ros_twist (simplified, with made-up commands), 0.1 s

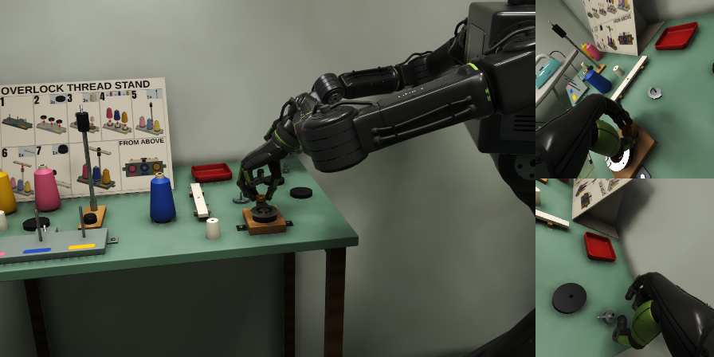R 518 -358 852, 9 -2 -100, 96 -25 9, 17, tips 17 25 107, 18 70 108, 6 44 74, -10 40 66, -22 39 60. L 519 -37 858, 0 -2 -100, -100 4 0, 16, tips 16 -31 124, 24 -62 125, 6 -64 125, -10 -42 57, -22 -41 51. Base. Camera 284 1137 1332, 17 -92 -34, -98 -18 -1

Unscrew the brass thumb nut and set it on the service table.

right_twist: {linear: {x: 0.000, y: 0.000, z: 0.000}, angular: {x: 0.00, y: 0.00, z: 0.00}}
right_gripper: {position: 0.018}
right_thumb: {thumb_x: 0.000, thumb_y: 0.000, thumb_z: 0.000}
right_index: {index_x: 0.000, index_y: 0.000, index_z: 0.000}
right_middle: {middle_x: 0.000, middle_y: 0.000, middle_z: 0.000}
right_ring: {ring_x: 0.000, ring_y: 0.000, ring_z: 0.000}
right_little: {little_x: 0.000, little_y: 0.000, little_z: 0.000}
left_twist: {linear: {x: 0.005, y: -0.003, z: 0.002}, angular: {x: 0.02, y: -0.02, z: 2.05}}
left_gripper: {position: 0.002}
left_thumb: {thumb_x: 0.000, thumb_y: 0.000, thumb_z: 0.000}
left_index: {index_x: 0.000, index_y: 0.000, index_z: 0.000}
left_middle: {middle_x: 0.000, middle_y: 0.000, middle_z: 0.000}
left_ring: {ring_x: 0.000, ring_y: 0.000, ring_z: 0.000}
left_little: {little_x: -0.004, little_y: -0.009, little_z: -0.008}
cmd_vel: {linear: {x: 0.000, y: 0.000}, angular: {z: 0.00}}
